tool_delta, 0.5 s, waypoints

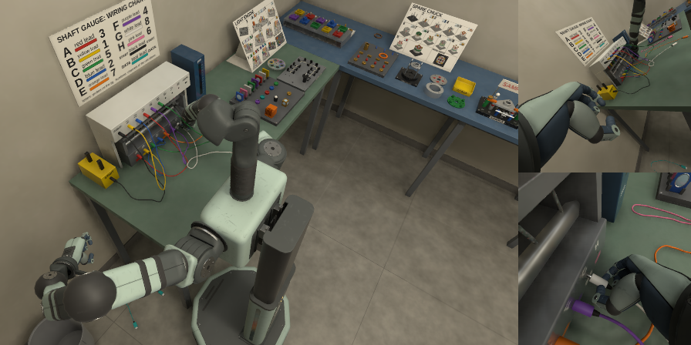R -289 1221 1213, -67 74 4, 55 46 70, 2, tips 14 28 90, 15 48 91, 6 38 53, -8 36 47. L -426 1004 457, 16 91 38, 26 34 -91, 14, tips 14 -21 90, 14 -58 91, 6 -37 62, -8 -34 55. Base. Camera 2106, 7 79 62, 100 -8 0

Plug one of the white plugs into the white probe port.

R511496500500500500498t503517491i504484489m500500500r500500500 L500500500500500500499t500500500i500499500m500501500r500500500 B500500500
